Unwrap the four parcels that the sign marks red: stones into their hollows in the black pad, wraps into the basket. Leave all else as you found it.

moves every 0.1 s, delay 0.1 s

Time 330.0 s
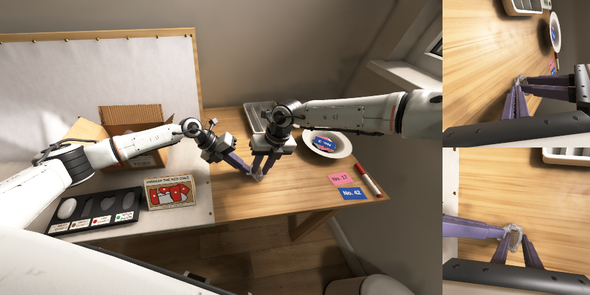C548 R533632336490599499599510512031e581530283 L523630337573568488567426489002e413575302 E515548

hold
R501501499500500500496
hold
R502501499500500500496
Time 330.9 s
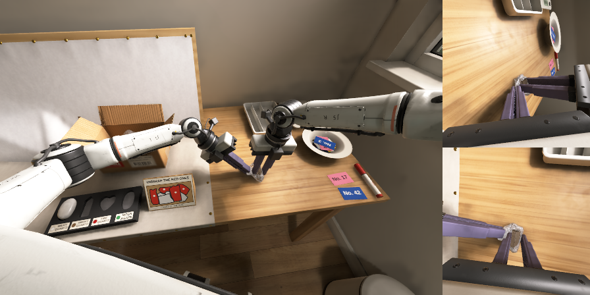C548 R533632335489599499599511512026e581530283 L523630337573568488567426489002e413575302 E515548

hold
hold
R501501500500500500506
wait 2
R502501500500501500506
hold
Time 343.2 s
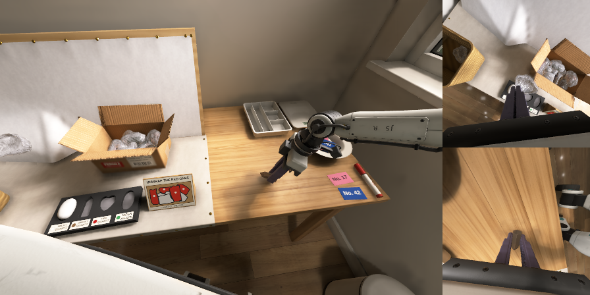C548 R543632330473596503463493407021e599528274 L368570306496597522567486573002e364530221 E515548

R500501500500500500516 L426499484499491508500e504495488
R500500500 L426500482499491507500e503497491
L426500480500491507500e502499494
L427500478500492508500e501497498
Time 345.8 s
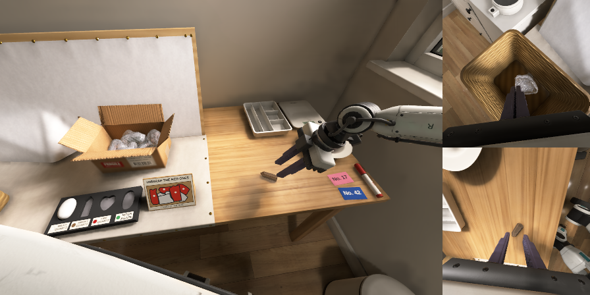C548 R547618329464592515498515401037e612525263 L292600283470594516546500589002e365536219 E515548

R509493498514479504489
R509495497514479504500
R509496497514479503500
R509497497514479503500 L500500500
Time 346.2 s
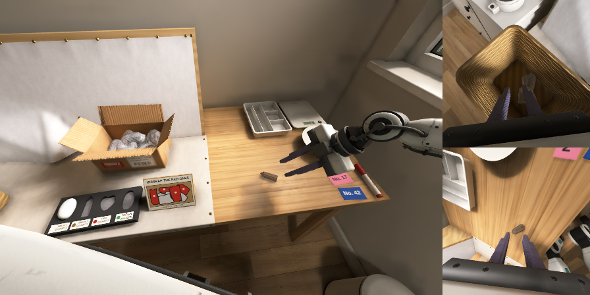C548 R551615328452585521527537411026e620532254 L291603283470594516546500589034e364537220 E515548

R509498497514479504500 L501498500
R509499497514479504500 L505488501
R509500497515478504500 L509477503
R510501497515478504500 L512468503
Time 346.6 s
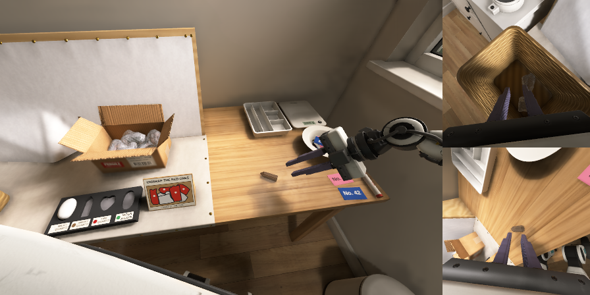C548 R555613327441578521550556434026e624539247 L292601283470594516546500589034e365536219 E515548

R510501497514479504500 L514463504e502491495
R510501496514479504500 L514461504
R510502496514479503500 L514463504
R509502496513481503500 L513467504
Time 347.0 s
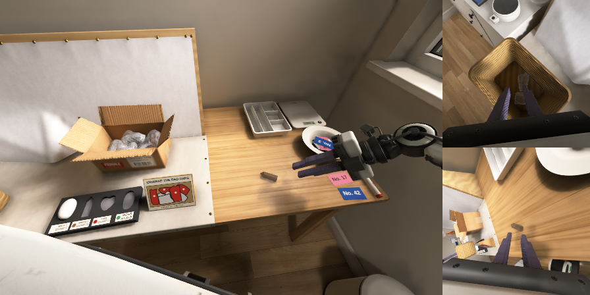C548 R560614325430569515562571466026e625547245 L297586285470594516546500589034e365532217 E515548

R507501497511485503500 L510473503
R504500498506491502500 L506485502
R501500499502497500500
hold
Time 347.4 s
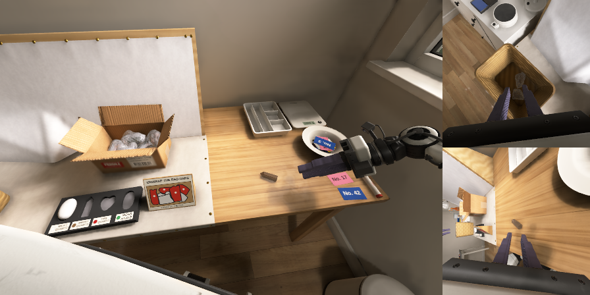C548 R563615324424564509564577492026e623551246 L302574286470594515546500589034e366527217 E515548

hold
L521499507500499500504e502502494
L545499514499499499500e503502491
L561498518499500498500e502499494
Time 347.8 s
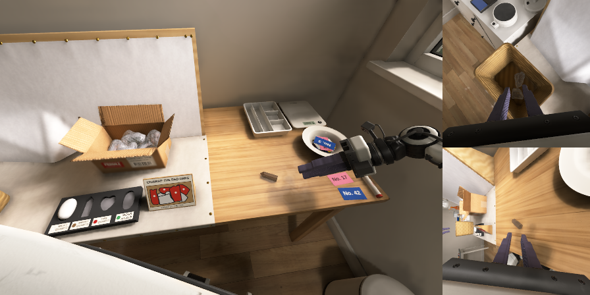C548 R563614324424564509564576492026e624551246 L305574288470594515545500589034e366528216 E515548

L569499520499500497500e501497498
L573500520499499496500e499497505
L574500520498499496500e496499512
L574501519498500496500e494501519
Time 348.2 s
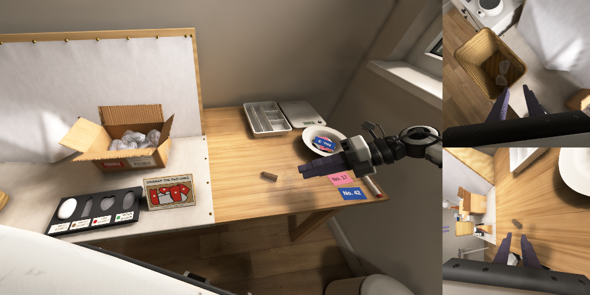C548 R563614324424565509564576492026e624551246 L334573296473595514545500589038e367527215 E515548

L575503518499500496500
L575504516498499496500e494494530
L576505514498499496500e495492538
L577507513498500496500e495501547
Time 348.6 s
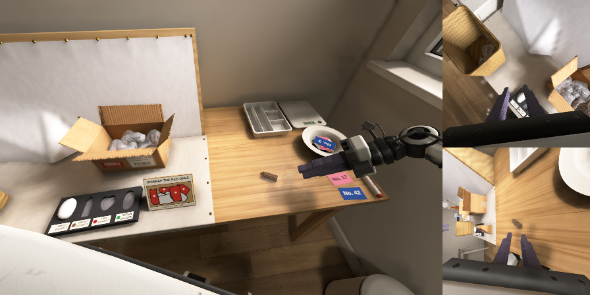C548 R563614324424565509564576492026e624551246 L366574304477597512544500590038e364526226 E515548

L577508511498500495500e496514557
L577509510498499495500
L576509509498499495500
L575509508498500495500
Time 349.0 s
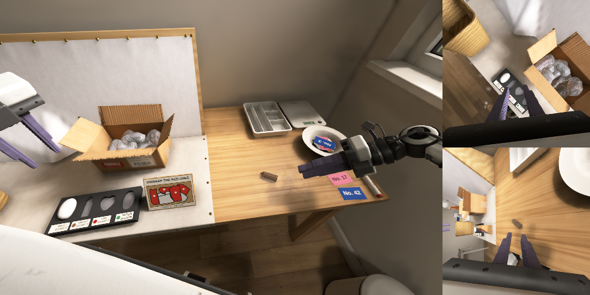C548 R563614324424565509564576492026e624551246 L400577310481598509543500590038e363530250 E515548

Re500501500 L573509508498500496500e531524576
L573510509499499496500e539514570
Re500497501 L575509509499499496500e544499562
Re500497501 L576511509498499496500e547486553
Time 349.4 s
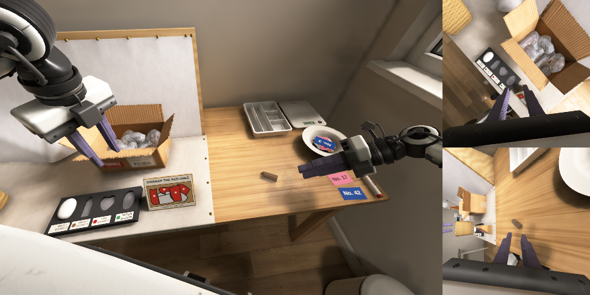C548 R563614324424565509564576492026e624551246 L432581313487599507542500591038e375540284 E515548

L575511510498499496500e549475544
L575512511499500496500e552474538
L575513512499500496500e558485534
L574515512499499495500e559498528
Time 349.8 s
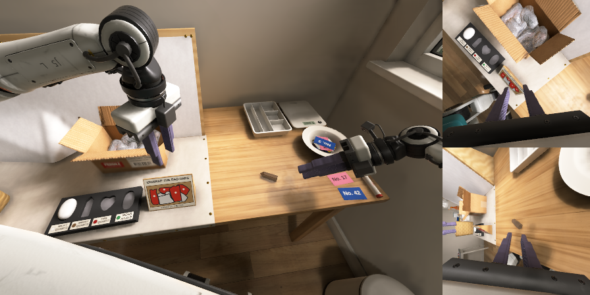C548 R563614324424565509564576492026e624550246 L465586318490599504542501591038e398531306 E515548

L574516512499499495500
L575516513499500496500
L575516514499500496500
L574518513499499495500
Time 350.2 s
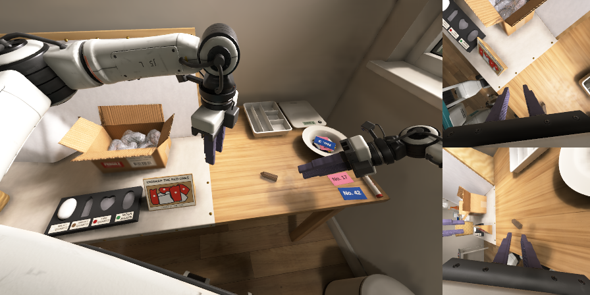C548 R563614324424565509564576492026e624550246 L497592324494600502541501591038e427532317 E515548

L572521513499499495500
L563526511
L550532509500500497500
L537536507
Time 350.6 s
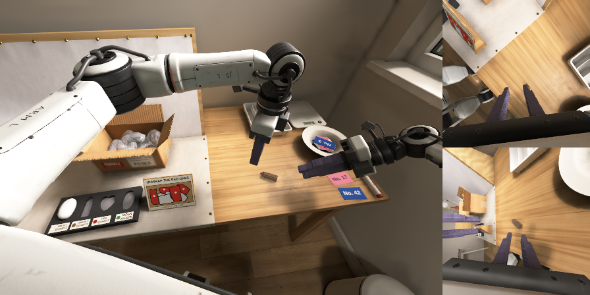C548 R563614324424565509564576492026e624550246 L528601329498600500540501592038e455536316 E515548

L527539506
L520536504
L514531504
L508518503
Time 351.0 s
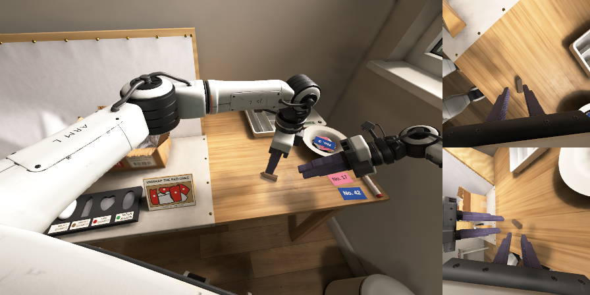C548 R563614324424565509564576492026e624550246 L541616331499600500540501592038e469544312 E515548

L502507501
hold
hold
L500510501
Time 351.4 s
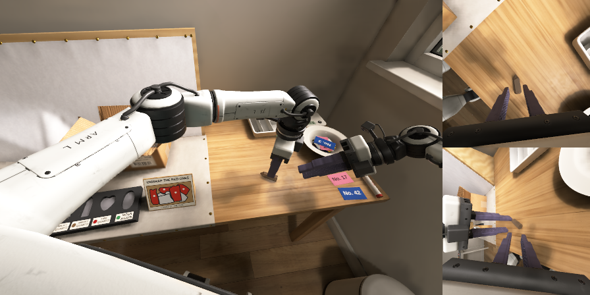C548 R563614324424565509564576492026e624550246 L543621331500600500540500592038e471547311 E515548

L500518501500501499500
L500518501
L500515501500500500500
L501513500
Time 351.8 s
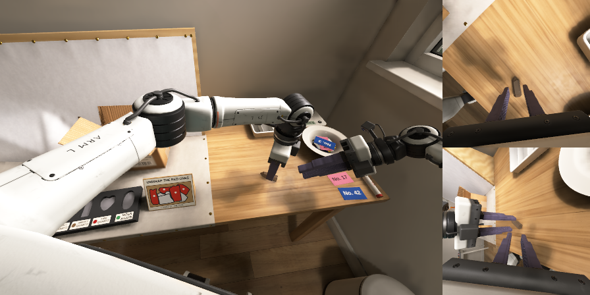C548 R563614324424564509564576492026e624550246 L543627332501600500541500591038e471550310 E515548

L501512500
L500507500
hold
hold
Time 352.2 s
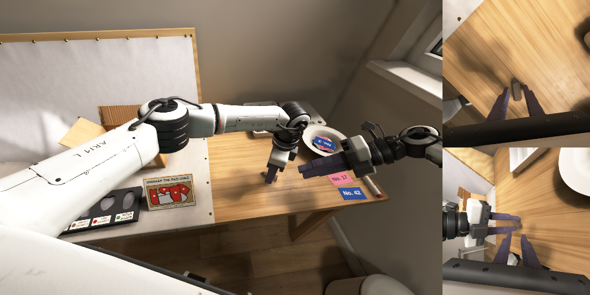C548 R563614324424564509564576492026e624550246 L543632332500600500540500591038e472552309 E515548

hold
L500500500500500500496
hold
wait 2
L500500500500500500496
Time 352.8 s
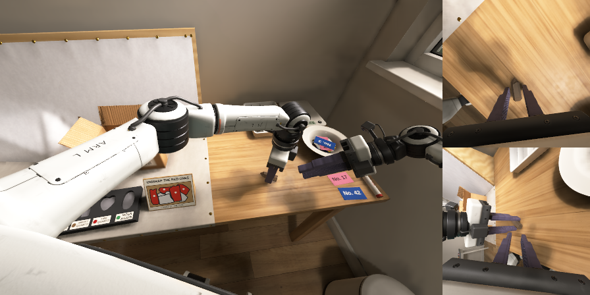C548 R563614324424564509564576492026e624550246 L543632332500600500540500591034e472552309 E515548

hold
L500500500500500500496
hold
L500500500500500500496
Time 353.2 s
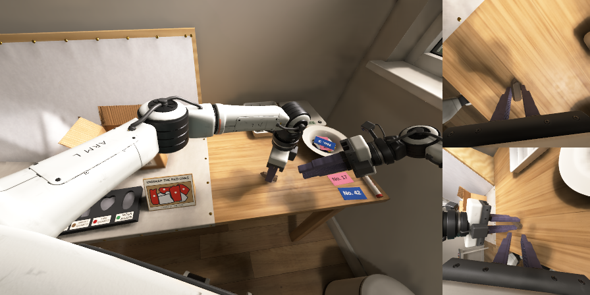C548 R563614324424564509564576492026e624550246 L543632332500600500540500591026e472552309 E515548

hold
L500500500500500500496
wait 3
L500492500
L498482499
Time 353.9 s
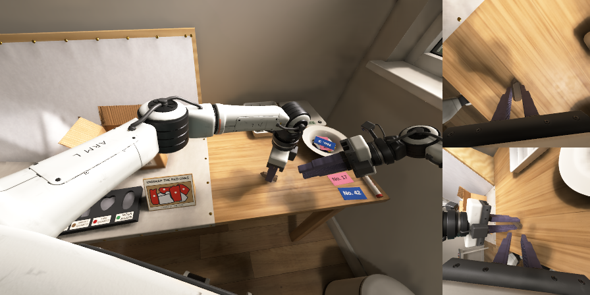C548 R563614324424564509564576492026e624550246 L543632332500600500540500591024e472552309 E515548

L489467497500504500500
L479455495500507500500
L472448493500509500500
L468448491499510501500
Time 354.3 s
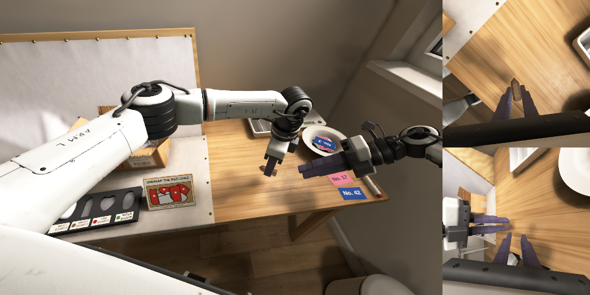C548 R563614324424564509564576492026e624550246 L538618331501600501545499589024e465545313 E515548

L461454490499510501500
L453463489499511501500
L445476489499512500500
L440487488499511500500
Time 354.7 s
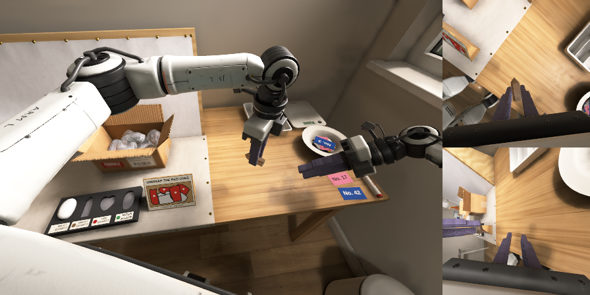C548 R563614324424564509564577492026e624550246 L521599326501600501559499581024e446535318 E515548

L438495488499511501500
L438499488499511501500
L438500488499511501500
L438500488499510501500
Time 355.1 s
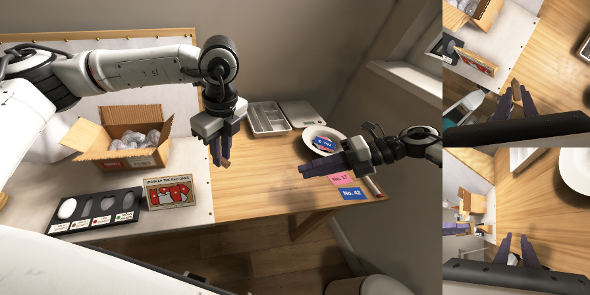C548 R563614324424564509564577492026e624550246 L495595321501600501571499570024e419535315 E515548

L438501488500510501500
L437501487500511501500
L437501487499511501500
L438501488499511501500
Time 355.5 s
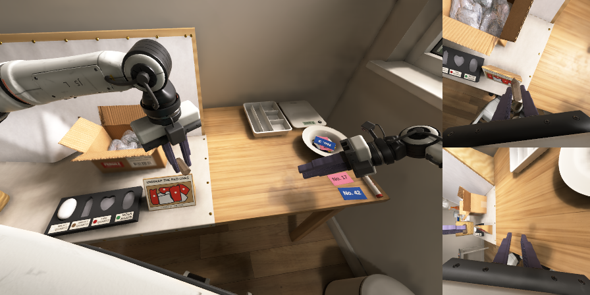C548 R563614324424564509564577492026e624550246 L468595315501600501582498558024e393536303 E515548

L438501488499511501500
L438501488499510501500
L438502488500510501500
L439505488500511501500
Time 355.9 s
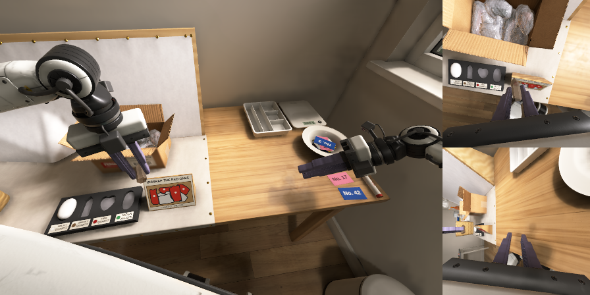C548 R563614324424564509564577492026e624550246 L441595310501600500590499544024e372537279 E515548

L441512488500510501500
L443520489500509501500e486499440
L445527490500509501500e493499447
L449533491500509501500e497499456
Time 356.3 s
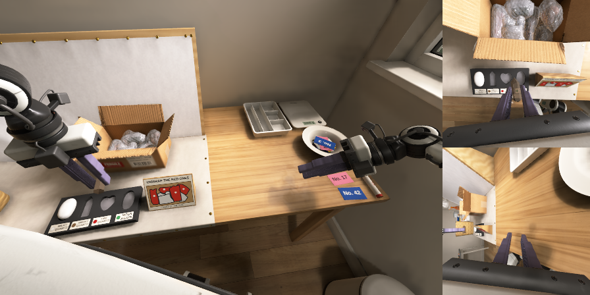C548 R563614324424564509564577492026e624550246 L414601305501600500595499530024e362536250 E515548

L456537491500508501500
L465537493500506500500
L479532496
L492524499501501501500
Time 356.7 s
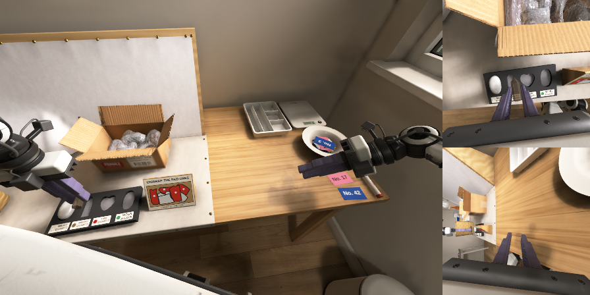C548 R563614324424564509564576492026e624550246 L395617301501600499598499519024e362535235 E515548

L499513500
hold
hold
L500499500
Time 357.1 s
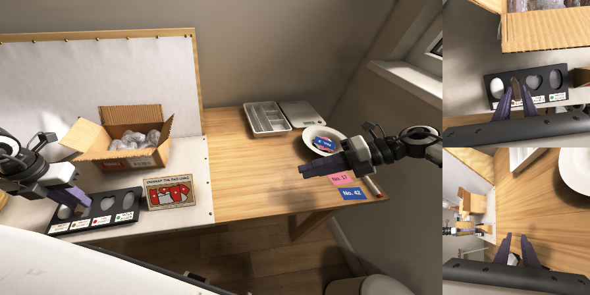C548 R563614324424564509564576492026e624550246 L393623300500600500598500518024e362534235 E515548

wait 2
L499504500
L498509501500501500500
L499510501
L500507500
